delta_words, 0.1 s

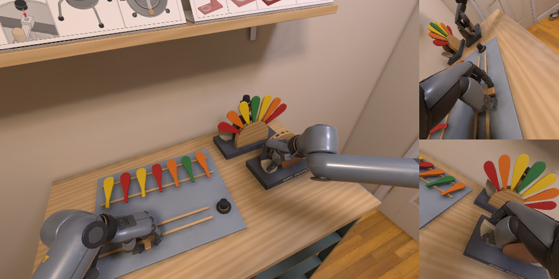R 170 520 472, -18 98 0, -36 -6 93, 7, tips 17 33 124, 24 56 126, 6 57 125, -14 43 56. L -200 562 238, 0 100 2, -81 1 -59, 15, tips 17 -24 123, 25 -68 125, 6 -44 75, -13 -40 67. Camera 592, -3 64 77, 100 5 0

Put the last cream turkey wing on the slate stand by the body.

R right 1 down 3 tipaway 0 close 7t503518494i499487495m500494497r500500500 L right 0t500500500m500500501r500500500
